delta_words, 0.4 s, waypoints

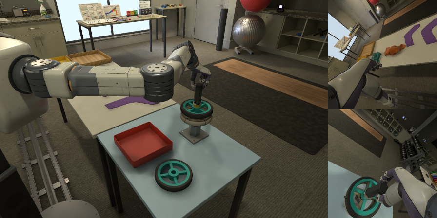R 170 458 929, 0 100 0, 88 0 47, 28, tips 15 25 124, 24 67 125, 6 68 125, -9 40 58, -21 41 53. L -868 368 1179, 0 100 0, -40 0 -92, 96, tips 15 12 123, 21 -106 124, 4 -106 125, -13 -107 122, -28 -104 102. Base. Camera 765, 0 54 84, 100 0 0

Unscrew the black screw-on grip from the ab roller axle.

R right 2 ccw 41 close 15t499509498i499496499m500496499r499502498l500501498 L right 0 B500500500
